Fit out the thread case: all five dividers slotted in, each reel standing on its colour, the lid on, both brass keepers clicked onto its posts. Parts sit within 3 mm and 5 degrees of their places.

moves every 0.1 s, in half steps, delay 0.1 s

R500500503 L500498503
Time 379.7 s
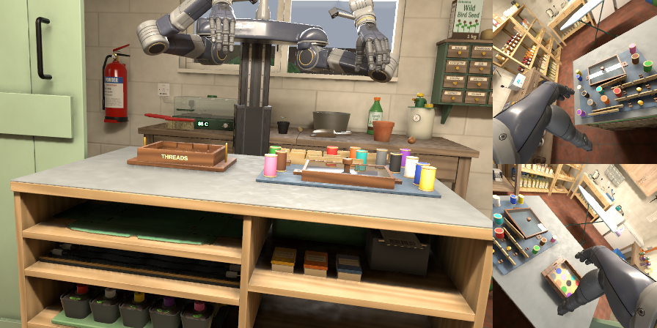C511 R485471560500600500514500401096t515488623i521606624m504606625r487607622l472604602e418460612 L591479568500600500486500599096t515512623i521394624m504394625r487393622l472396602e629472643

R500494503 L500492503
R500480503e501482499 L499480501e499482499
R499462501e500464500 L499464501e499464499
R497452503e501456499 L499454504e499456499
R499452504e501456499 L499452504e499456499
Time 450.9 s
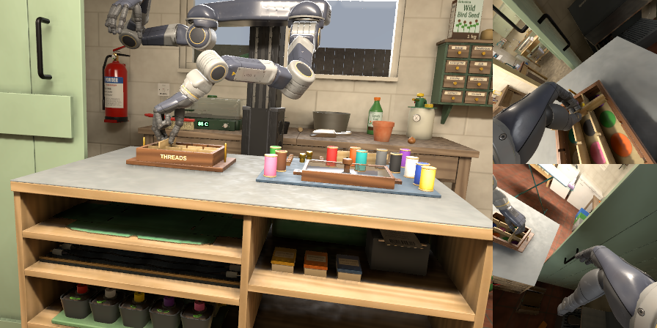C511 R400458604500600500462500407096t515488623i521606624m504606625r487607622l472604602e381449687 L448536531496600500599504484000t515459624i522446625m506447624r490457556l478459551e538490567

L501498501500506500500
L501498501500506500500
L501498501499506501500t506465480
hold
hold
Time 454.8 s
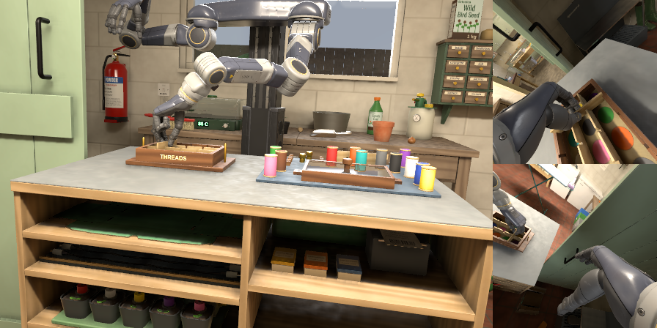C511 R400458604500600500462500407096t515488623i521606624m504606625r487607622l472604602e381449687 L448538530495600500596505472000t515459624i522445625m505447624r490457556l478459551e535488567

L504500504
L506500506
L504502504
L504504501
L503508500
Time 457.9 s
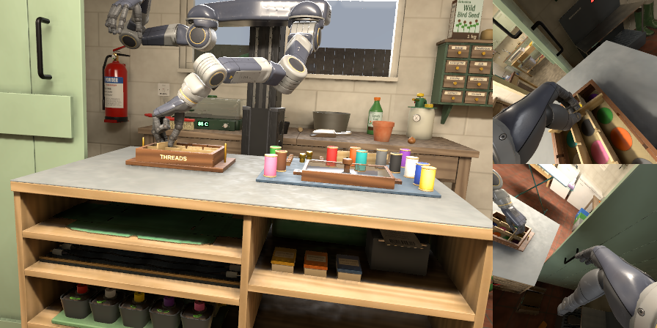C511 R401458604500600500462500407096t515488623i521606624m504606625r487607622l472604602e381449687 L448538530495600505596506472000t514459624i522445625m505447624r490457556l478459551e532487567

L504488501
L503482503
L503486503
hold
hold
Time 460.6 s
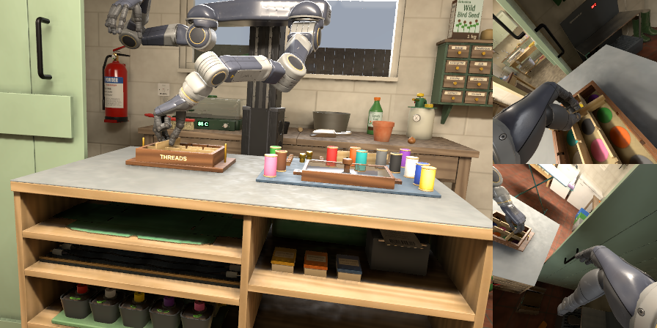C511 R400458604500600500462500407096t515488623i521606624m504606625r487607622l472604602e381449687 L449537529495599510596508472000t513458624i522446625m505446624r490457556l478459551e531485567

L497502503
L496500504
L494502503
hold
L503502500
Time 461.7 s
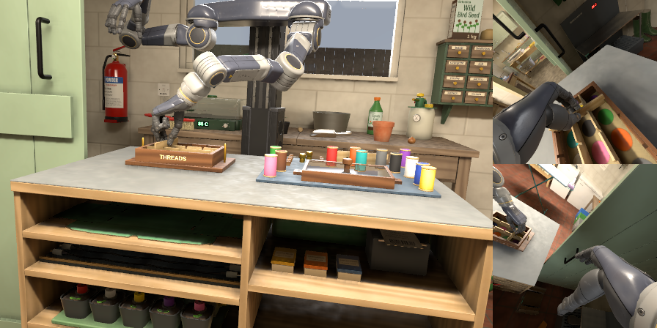C511 R400458604500600500462500407096t515488623i521606624m504606625r487607622l472604602e381449687 L448537529494599510596508472000t513458624i522445625m505446624r490457556l478459551e530485567

hold
L506508503
L504512501
L504514501
L504516501
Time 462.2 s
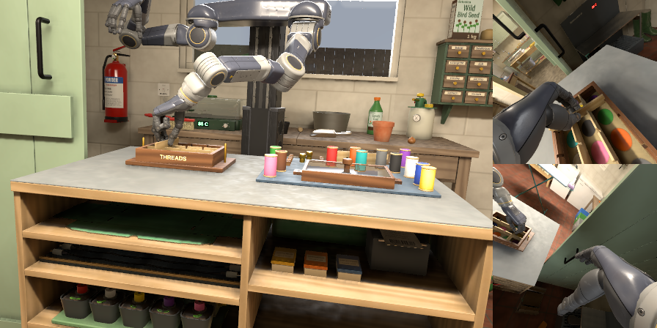C511 R401457604500600500462500407096t515488623i521606624m504606625r487607622l472604602e381449687 L448537529494599509596508472000t513458624i522446625m505446624r490457556l478459551e530485567

hold
Lt504467482i498520490
hold
hold
L507508501
L507502501
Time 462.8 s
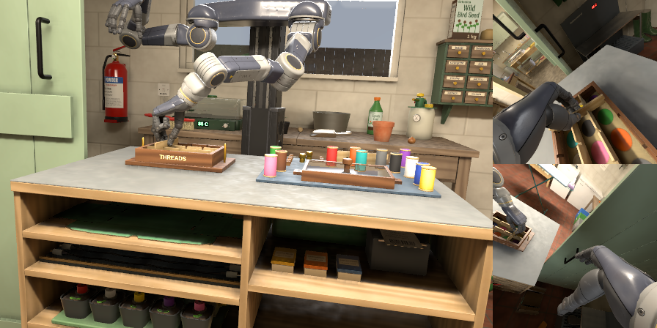C511 R401458604500600500462500407096t515488623i521606624m504606625r487607622l472604602e381449687 L448537529494599509596508472000t513458624i521445625m505446624r490457556l478459551e530485567

L506496500
L506492503
L506490503
hold
hold
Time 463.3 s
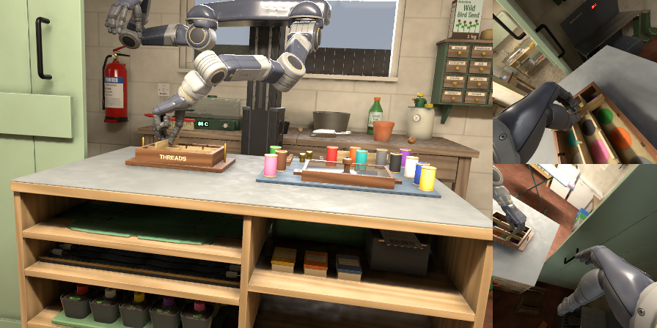C511 R401457604500600500462500407096t515488623i521606624m504606625r487607622l472604602e381449687 L449536529495599510596508472000t513459624i521446625m505446624r490457556l478459551e531485567

hold
L500498503499498501500
L500498503499496501500e508500497
L501500501497494500500
L501498501496494501500
L500500503496496501500
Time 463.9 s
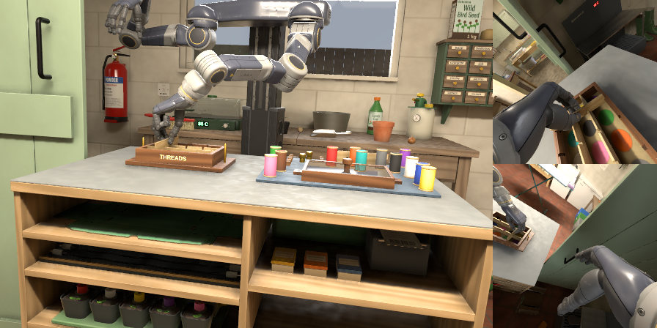C511 R400458604500600500462500407096t515488623i521606624m504606625r487607622l472604602e381449687 L448536529494600508596508475000t513459624i521446625m505446625r490457556l478459551e533486566

L501500501499496501500
L501498501499496501500
hold
hold
hold
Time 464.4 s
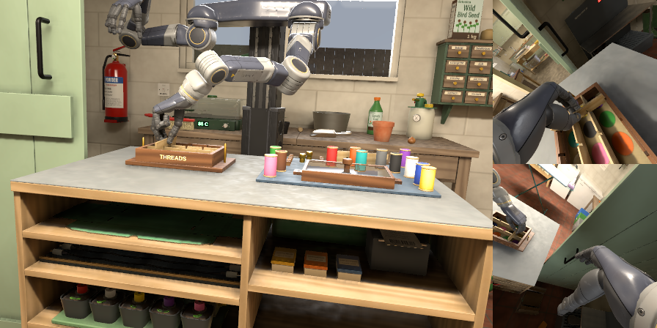C511 R400458604500600500462500407096t515488623i521606624m504606625r487607622l472604602e381449687 L448536529493600506597508477000t513458624i521446625m505446625r490457556l478459551e535487567

hold
L503500500
L504500499
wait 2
L503502500
L501504501
L501506501499500501500
L503506500
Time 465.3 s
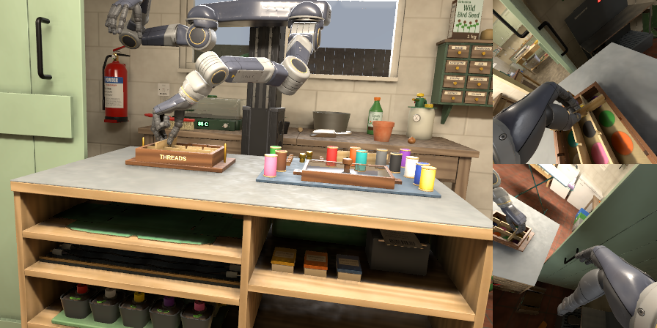C511 R400458604500600500462500407096t515488623i521606624m504606625r487607622l472604602e381449687 L447537529493600506597508477000t513459624i521446625m505446625r490457556l478459551e534488567

L506504500
L507504499
L510504499
L510504499
L510502499
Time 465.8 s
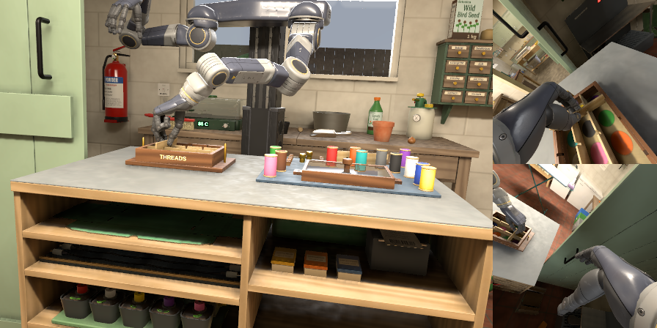C511 R400458604500600500462500407096t515488623i521606624m504606625r487607622l472604602e381449687 L448537529492600506597509477000t513458624i521446625m505446625r490457556l478459551e535488567

L513502499
L508504500
L506502500
L501502501
L497500503
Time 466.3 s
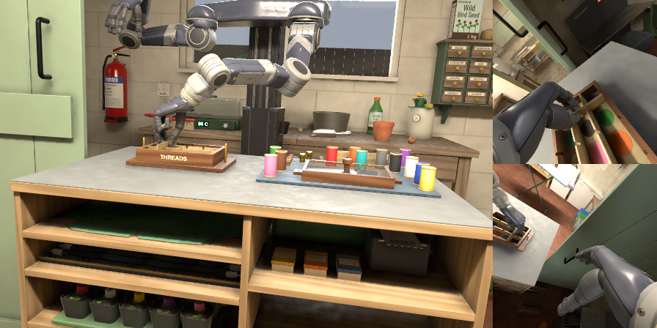C511 R400458604500600500462500407096t515488623i521606624m504606625r487607622l472604602e381449687 L448538529492600506597509477000t513458624i521446625m505446625r490457556l478459551e535489567

L496498504
L497498503
hold
L501500501
L504500499
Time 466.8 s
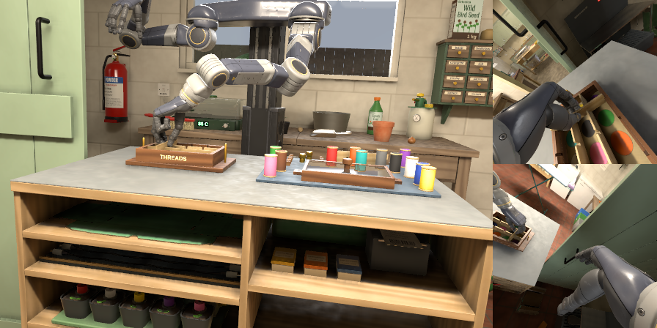C511 R401457604500600500462500407096t515488623i521606624m504606625r487607622l472604602e381449687 L448538529493600506597508477000t513459624i521446625m505446625r490457556l478459551e534488567

hold
L506500500
L506500503
L506500506
L504500507
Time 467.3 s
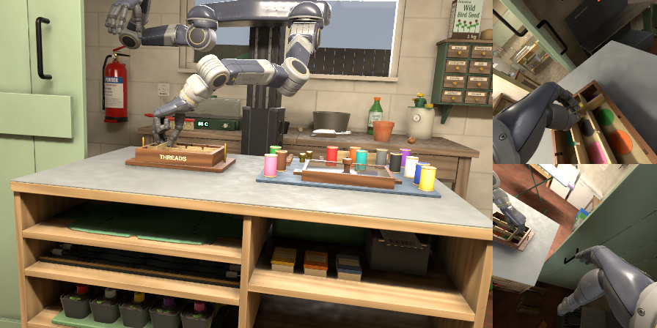C511 R400458604500600500462500407096t515488623i521606624m504606625r487607622l472604602e381449687 L448538529492600506597509477000t513458624i521446625m505446625r490457556l478459551e535489567

L504502504
L503504503
L503504500t503467483i498520490m500517490
L503504500
hold
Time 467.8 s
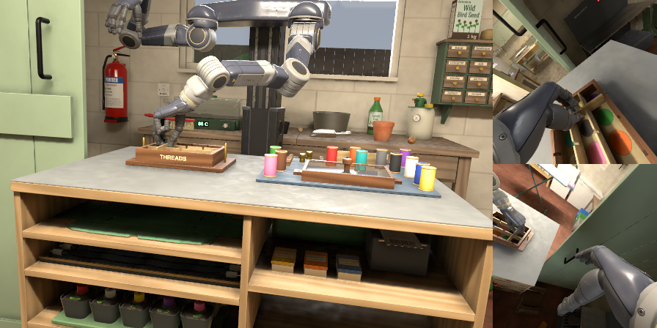C511 R400458604500600500462500407096t515488623i521606624m504606625r487607622l472604602e381449687 L448539529493600506597509477000t514459624i523446625m505446625r490457556l478459551e534489568

Li496517492
L503500503
Lt502466482i495515493
Li494513493
Lt503466482i495515493
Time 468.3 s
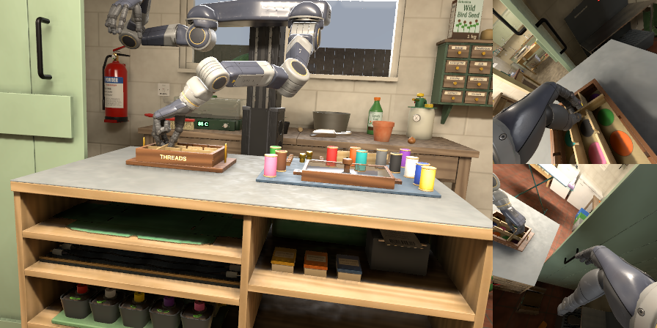C511 R401458604500600500462500407096t515488623i521606624m504606625r487607622l472604602e381449687 L448540529493600506597508478000t513459624i523446625m506446624r490457556l478459551e534489568

Li497519491
hold
Li496517492
hold
Li495515493
Lt503465481i493512494
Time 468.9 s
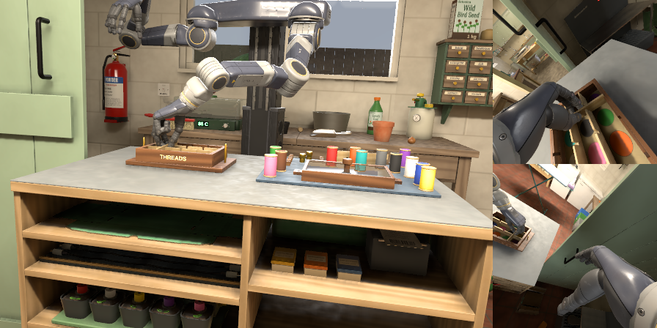C511 R400458604500600500462500407096t515488623i521606624m504606625r487607622l472604602e381449687 L448540529493600506597508478000t515460624i528447625m506447624r490457556l478459551e534489568

hold
L503500503499502499500i493514493
L501502501494502497500t504466482i494516493
L503504500494500497500
L503506500
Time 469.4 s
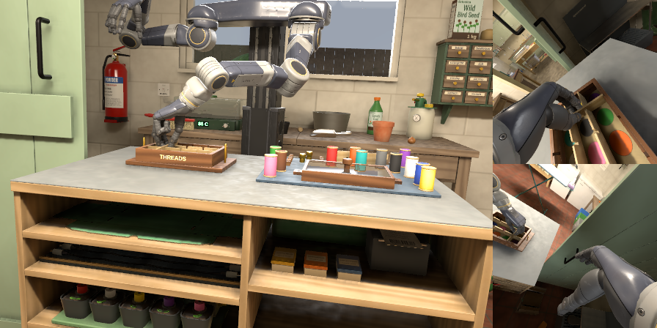C511 R400458604500600500462500407096t515488623i521606624m504606625r487607622l472604602e381449687 L448540529494600503597506477000t514459624i525446625m506447625r490457556l478459551e534489568

L503506500t505466482i495517491
hold
hold
Lt502482493i498509497m500509496
Lt501500500i501500500m500501500
Lt500501500i501499500m500499500
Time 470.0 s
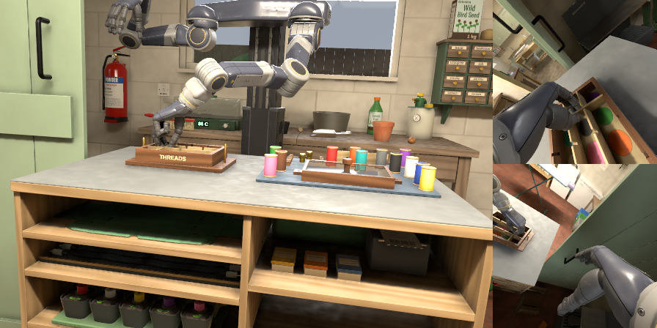C511 R400458604500600500462500407096t515488623i521606624m504606625r487607622l472604602e381449687 L448541529494600503597506477000t514460624i524445625m506446625r490457556l478459551e534489568

Lt500502500i500497500m499497500
Lt500503500i500496500m500496500
Lt500506500i500494500m500494500r500501502l500501501
Li500496500m500496500r500503503l501503503
Lt501504500m500498500r500502506l501502505
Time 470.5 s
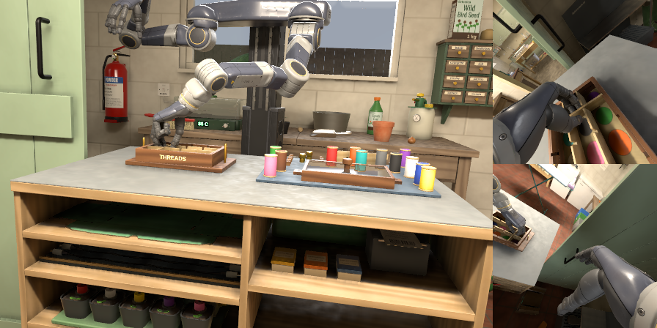C511 R400458604500600500462500407096t515488623i521606624m504606625r487607622l472604602e381449687 L448542529494600503597506477012t514466625i524439625m506440625r490458558l478460552e534489568

Lt501501500r500501504l501501503
Ll500500502
L504480501r500500502l500500502
L504448501
L516424504500496500500r500500502l501500502
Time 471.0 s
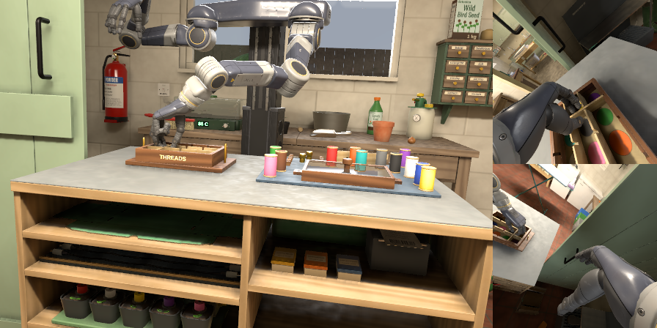C511 R400458604500600500462500407096t515488623i521606624m504606625r487607622l472604602e381449687 L448537529494600503597506477013t515467625i524439625m506439625r490460563l478461557e535488567

L534416508500488500500r500500502l501500502e551492486
L562436514500478500500r500500502
L589470518501468499500m501499500r500500502
L602496522501462499500
L602502522500462500500
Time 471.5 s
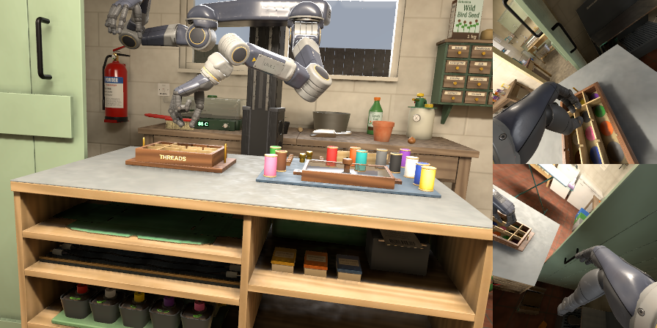C511 R401458604500600500462500407096t515488623i521606624m504606625r487607622l472604602e381449687 L466524532494600501600506500014t515467625i524439625m507439625r490460565l479461559e557495570

L601502523500462497500
L601502523500462497500e573542557
L601504523501462499500
L602504522501464499500
L602504522501464496500
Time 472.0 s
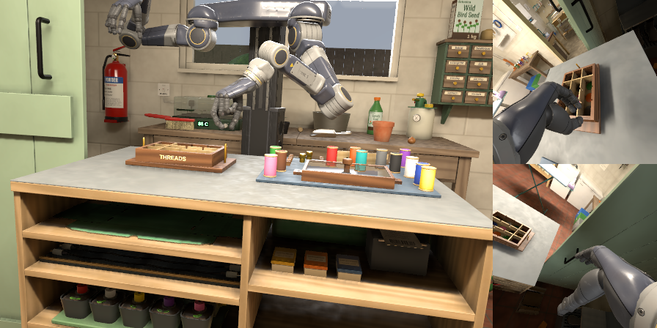C511 R401458604500600500462500407096t515488623i521606624m504606625r487607622l472604602e381449687 L493525538495600499593505536014t515467625i524439625m507438625r490460566l479461559e576508588

L602504522501462496500
L601504521500462497500
L601506521500462497500e509532588
L603506521503462497500
L602504522503464497500
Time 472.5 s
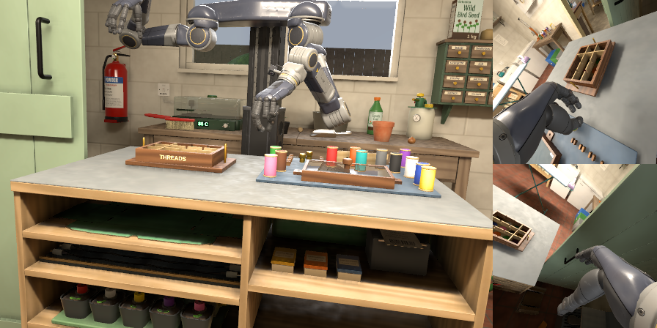C511 R401457604500600500462500407096t515488623i521606624m504606625r487607622l472604602e381449687 L521525544497600498574504567014t515467625i524439625m507438625r490460566l479461559e580518613

L602506522503464497500
L602506522503462497500
L603506521501462496500
L603506521501464496500e425518542
L602506522503464497500e422514525
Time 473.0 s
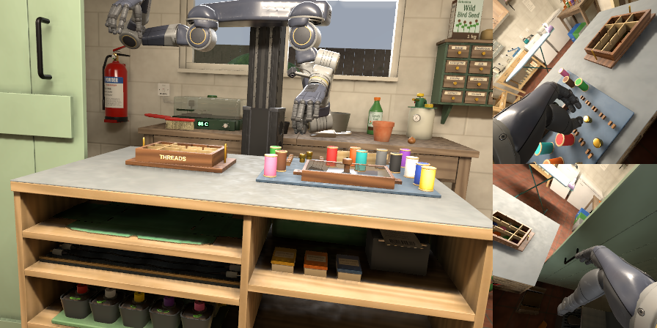C511 R401457604500600500462500407096t515488623i521606624m504606625r487607622l472604602e381449687 L548526549499600498545503589014t515467625i524439625m507438625r490460566l479461559e565525630

L602506522503464497500e441506512
L593506519503466497500e465502504
L578506518501472499500e483502500
L552504512501482499500e493502499
L525502505501492499500
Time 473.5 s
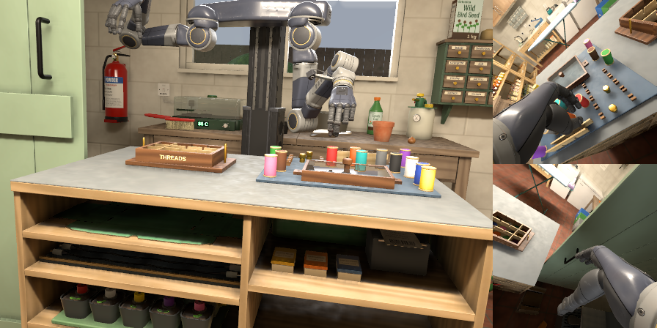C511 R401458604500600500462500407096t515488623i521606624m504606625r487607622l472604602e381449687 L570527554500600499519501598014t515467625i524439625m507438625r490460566l479461559e555526632

hold
hold
hold
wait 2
L500500500
hold
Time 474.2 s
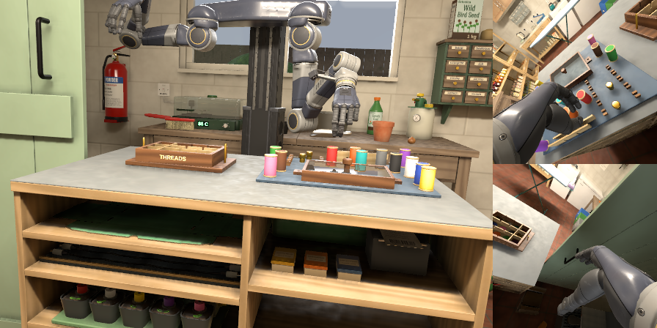C511 R401458604500600500462500407096t515488623i521606624m504606625r487607622l472604602e381449687 L571528554500600500518500598014t515467625i524439625m507438625r490460566l479461559e555526632

L501502501
hold
hold
L500520503500502500500
L500542503500506500500
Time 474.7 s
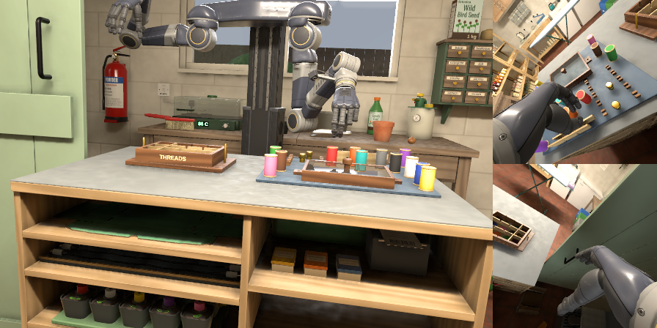C511 R401458604500600500462500407096t515488623i521606624m504606625r487607622l472604602e381449687 L571528554500600499518500598014t515467625i524439625m507438625r490460566l479461559e553526633

L499550501
L500546500500502500500
L501542501500502500500
L503534503
L503518503
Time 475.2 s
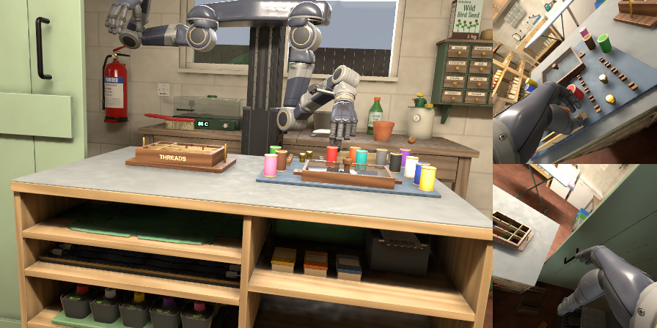C511 R401458604500600500462500407096t515488623i521606624m504606625r487607622l472604602e381449687 L570541554500600500521500598014t515467625i524439625m507438625r490460566l479461559e544525636

hold
L501500501
Lt500495500i499503500m500504500
Lt500494500i499504500m500505500
Lt500494500i500504500
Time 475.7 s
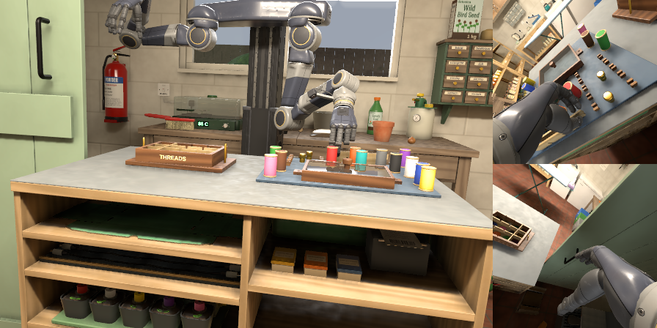C511 R401458604500600500462500407096t515488623i521606624m504606625r487607622l472604602e381449687 L570542554500600500521500598006t515463625i523442625m507442625r490460566l479461559e543525637

Lt500495500i500504500m500505500
Lt500495500i500504500m500505500
Lt500499500i500505500m500505500
Lt501491497i499503499m499503498
Lt503476490i498508496m499509495r500500498l500499498
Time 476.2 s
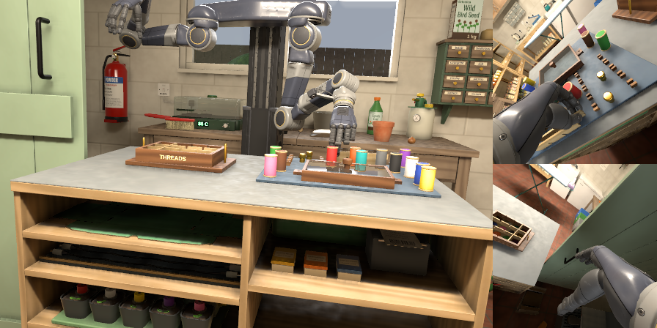C511 R401458604500600500462500407096t515488623i521606624m504606625r487607622l472604602e381449687 L570542554500600500521500598001t515462625i524445626m507446626r490460566l479461559e543525637

Lt505463481i496514493m498515491r500500497l500500497
Lt505461478i496517491m498518489l501500497
Li497518491r500500497l501499497
Lt505463479i499519491r500500497l501499498
Ll500500498
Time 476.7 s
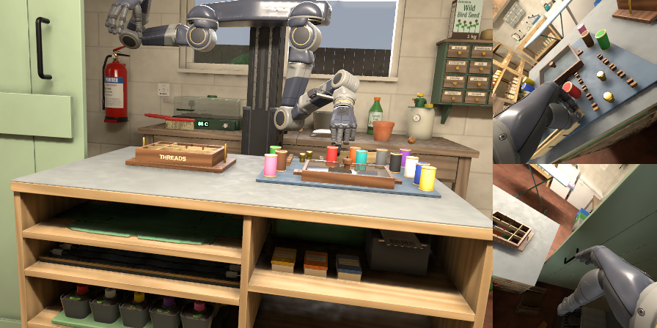C511 R401458604500600500462500407096t515488623i521606624m504606625r487607622l472604602e381449687 L570542554500600500521500598000t515458624i518445625m506447624r490459561l479460555e543525637

Lr500500497l500500498
hold
Lt503463479i497518492r500499497l500499498
hold
hold
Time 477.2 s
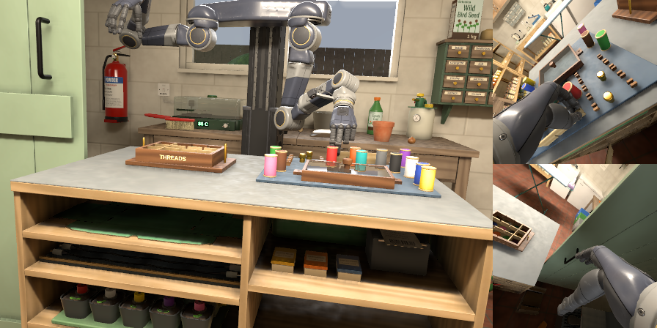C511 R401458604500600500462500407096t515488623i521606624m504606625r487607622l472604602e381449687 L570542554500600500521500598000t516458624i521444625m507447625r490459557l479460552e543525637

Lt502463479i499519491m498517490r499499499l500499499
hold
Lt502464479i500520490r500499499
Li502521490m499515491r500499499
hold
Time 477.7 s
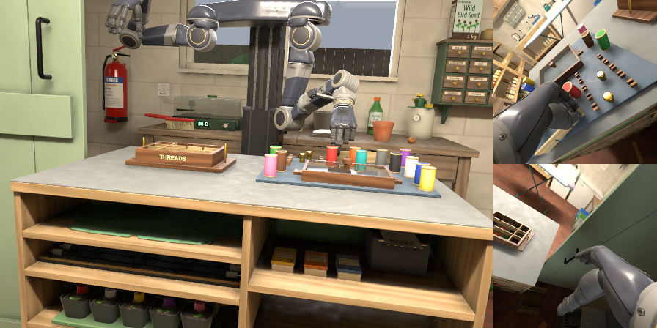C511 R401458604500600500462500407096t515488623i521606624m504606625r487607622l472604602e381449687 L570542554500600500521500598000t515458624i524445625m506446625r490458556l478459551e543525637

Lt501463479i496516493m498517490
Lt501478491i498509497m500510495
Lt501498500i500501500m500502500
Lt501502500i501499500m499499500
Lt501502499i500498499m500498499
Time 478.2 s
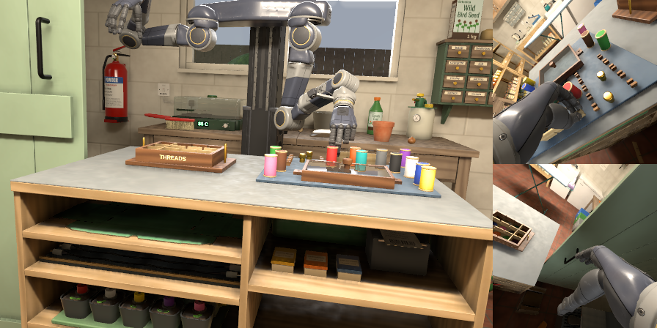C511 R401458604500600500462500407096t515488623i521606624m504606625r487607622l472604602e381449687 L570542554500600500521500598001t515461625i524444625m506445626r490457556l478459551e543525637

Lt501503499i500496499m500497499
Lt500508500i500493500m500493500r500501502l500501501
Lr500501504l500501503
Lt499505500i500498501m500497500
Lr500501506l501501505
